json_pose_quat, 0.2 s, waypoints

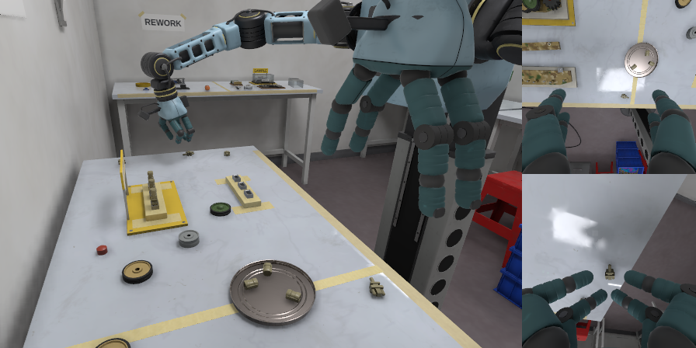R 518 -361 50, -23 -7 -97, 29 -96 0, 33, tips 19 -25 110, 19 25 110, -19 10 124, -19 -10 124. L 438 360 242, 0 0 -100, 0 -100 0, 112, tips 19 66 131, 19 -66 131, -19 -66 131, -19 66 131. Base. Camera 647 564 343, -36 -85 -40, -93 37 4
{"right": {"position": [0.518, -0.361, 0.050], "rotation": [0.017, 0.981, 0.148, -0.121], "gripper": 0.033, "thumb": [0.019, -0.025, 0.110], "index": [0.019, 0.025, 0.110], "middle": [-0.019, 0.010, 0.124], "ring": [-0.019, -0.010, 0.124]}, "left": {"position": [0.438, 0.360, 0.242], "rotation": [0.001, 1.000, 0.000, -0.001], "gripper": 0.112, "thumb": [0.019, 0.066, 0.131], "index": [0.019, -0.066, 0.131], "middle": [-0.019, -0.066, 0.131], "ring": [-0.019, 0.066, 0.131]}, "base": [0.000, 0.000, 0.000]}

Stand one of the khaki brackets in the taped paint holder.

{"right": {"gripper": 0.034, "middle": [-0.019, 0.017, 0.129], "ring": [-0.019, -0.017, 0.129]}}
